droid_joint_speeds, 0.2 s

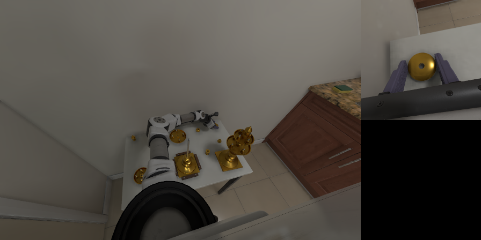R joints -5 75 111 64 56 27 54, 767 -437 16, 3 -71 -70, -100 -4 0, 51. Torso joints 678. Base. Head -14 48. Camera 246 -19 748, 65 -16 -74, -25 -97 0

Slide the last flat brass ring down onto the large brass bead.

[-0.15, 0.34, 0.09, 0.43, 0.03, -0.02, -0.30, 0.65, 0.000, 0.000, 0.000, 0.00, 0.00, 0.00]
